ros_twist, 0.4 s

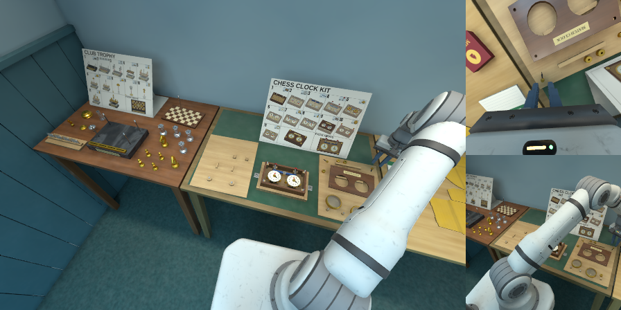R 624 -339 62, -1 1 -100, 44 90 0, 18. Base. Camera -3 165 764, 60 13 -79, 21 -98 0

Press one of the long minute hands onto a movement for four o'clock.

twist: {linear: {x: 0.001, y: -0.007, z: -0.016}, angular: {x: 0.00, y: 0.00, z: 0.00}}
gripper: {position: 0.018}
cmd_vel: {linear: {x: 0.000, y: 0.000}, angular: {z: 0.000}}
